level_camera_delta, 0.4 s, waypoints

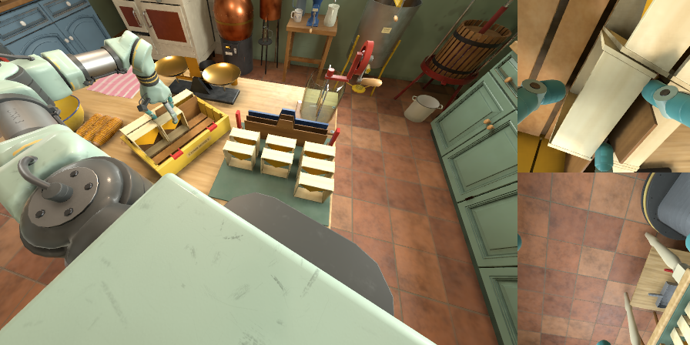R 531 263 -87, 0 100 0, -85 0 53, 142, tips 0 -82 147, 71 41 147, -71 41 147. L -371 477 554, -11 99 8, -93 -8 -37, 73, tips 0 44 146, 38 -22 147, -38 -22 147. Base. Head 32 59. Camera 1401, 0 86 51, 100 0 0

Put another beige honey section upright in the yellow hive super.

R500500500500500500500t500500500m500500500 L496490503500500500501t500500500i500500500m500500500 B500500500 E500500
